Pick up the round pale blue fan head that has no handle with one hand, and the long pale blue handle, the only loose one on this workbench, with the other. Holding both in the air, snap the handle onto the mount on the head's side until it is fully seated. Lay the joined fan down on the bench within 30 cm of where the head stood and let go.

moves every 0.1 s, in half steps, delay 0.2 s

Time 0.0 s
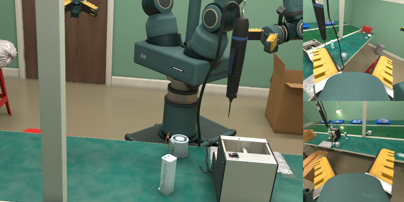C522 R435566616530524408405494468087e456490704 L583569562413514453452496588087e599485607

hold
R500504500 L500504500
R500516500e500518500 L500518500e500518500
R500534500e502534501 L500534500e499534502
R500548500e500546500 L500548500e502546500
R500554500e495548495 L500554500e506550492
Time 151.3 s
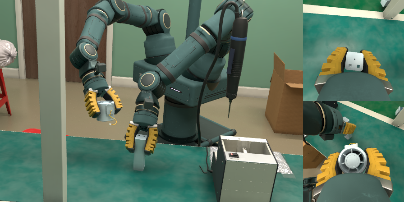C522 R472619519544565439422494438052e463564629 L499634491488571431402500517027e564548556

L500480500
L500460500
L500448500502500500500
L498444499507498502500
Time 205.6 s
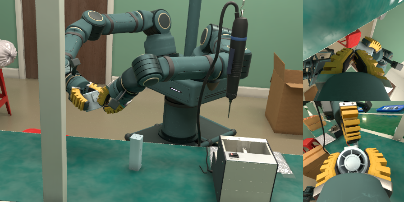C522 R462616528570527433431501428051e443582641 L472613517443572540430432523000e568583547

R498500499505502505500 L500496498494476485500
R498500499 L499496496496476484500
R498500499503500503500 L499496496497476486500
R497502497505500505500 L499498496497476486500
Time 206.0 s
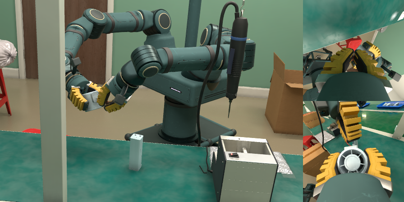C522 R462616527568532434430501428051e445580640 L472612517445579528420441511000e571576548

R499500496505502505500 L499498496496476484500
R500500498503502505500 L500496498496476484500
R498500499503500505500 L500498498498476484500
R498500499505500503500 L499498496498476484500
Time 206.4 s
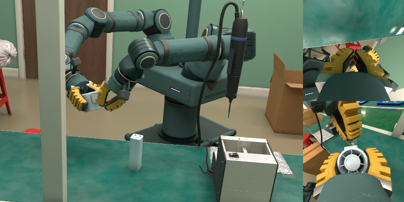C522 R461616527567536435430501429051e446579639 L472612516450585516414450498000e570569549

R498500499505500503500 L499498496498476482500
R498500499503502505500 L498498499498476482500
R500498498503502505500 L500498498498476484500
R499500496505500505500 L499498496498476484500
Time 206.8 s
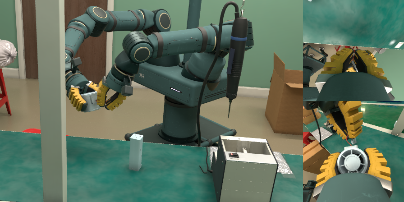C522 R461616526566540436430501429051e447577638 L472611515458591507410460483000e567562551

R497502497505500505500 L499498496498478482500
L499500496498478482500
R498500499503502503500 L499500496498476484500
R500500498505502505500 L499498496498476484500
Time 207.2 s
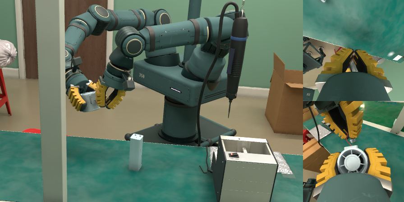C522 R460616526564544437429501429051e448576637 L472611515468595500410469469000e562557553

R500500498505500505500 L499498496500478482500
R498500499503500505500 L497500497500478482500
R495500497503500505500 L498500499500478482500
R497500497505502503500 L498500499500478482500
